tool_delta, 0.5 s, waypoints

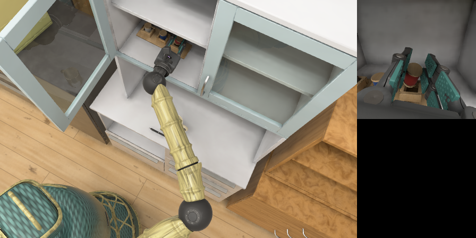R 51 954 729, 40 6 91, 87 28 -40, 28. Camera 1490, 5 93 37, 100 -5 0

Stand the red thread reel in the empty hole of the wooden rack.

R496505493499500500472
